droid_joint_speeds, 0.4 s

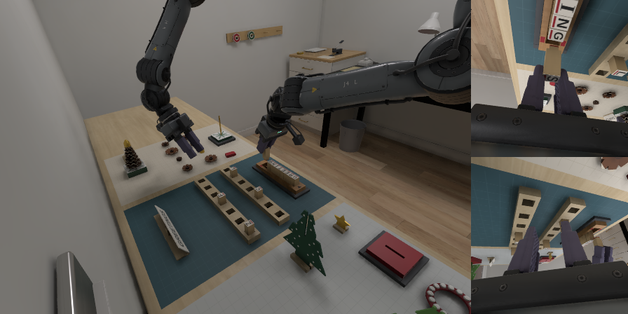R joints 69 31 -129 56 -33 44 7, 445 -255 107, -29 50 -82, -86 -50 0, 33. L joints 27 10 -86 83 -34 -39 34, 241 -151 90, 1 -47 -88, 100 1 1, 19. Torso joints 786. Base. Camera 697 416 505, -44 -73 -52, -83 55 -7

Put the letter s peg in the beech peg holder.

[0.00, 0.00, 0.00, 0.00, 0.00, 0.00, 0.00, 0.65, -0.02, -0.02, -0.04, -0.14, 0.09, 0.09, -0.09, 1.00, 0.000, 0.000, 0.000, 0.000]
